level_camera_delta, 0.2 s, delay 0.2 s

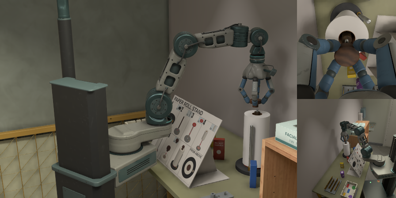R 428 505 1672, 1 100 0, -95 1 33, 39, tips 0 -29 156, 30 0 157, 0 30 157, -29 0 157. Base. Camera 808, -1 28 96, 100 3 0

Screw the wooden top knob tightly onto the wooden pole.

R505502491500500500485t500528485i459500473m500458472r541500472 B500500500
